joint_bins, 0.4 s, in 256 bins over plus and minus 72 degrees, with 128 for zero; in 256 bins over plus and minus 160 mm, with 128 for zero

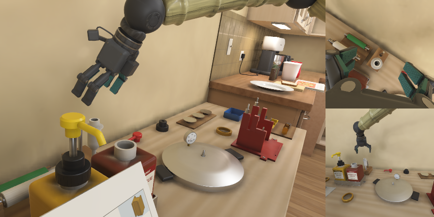R joints 121 15 61 90 95 53 58, 865 112 252, 47 15 -87, 30 -95 0, 112. Torso joints 591. Camera 420 479 418, 52 -79 -32, -81 -57 11

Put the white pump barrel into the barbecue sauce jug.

127 128 127 128 127 127 129 255 128
